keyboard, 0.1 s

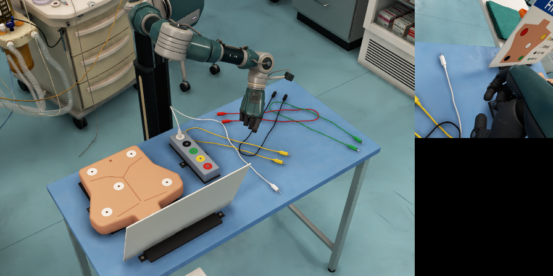R 152 1181 1287, -4 100 5, -19 4 -98, 11, tips 18 28 107, 18 65 107, 6 44 74, -10 40 66, -22 39 59. Base. Camera 1340, -1 69 72, 100 1 0

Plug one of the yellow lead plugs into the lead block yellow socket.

> d16 f16 s3 k1 e3 l4
